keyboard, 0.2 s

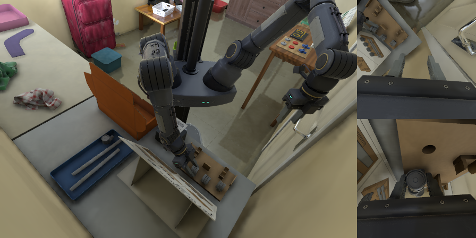R 184 833 405, 59 73 -34, 49 0 87, 40. L 443 465 436, 0 100 0, 100 0 9, 46. Base. Camera 868, 10 76 64, 99 -13 0

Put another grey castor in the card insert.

R> z10
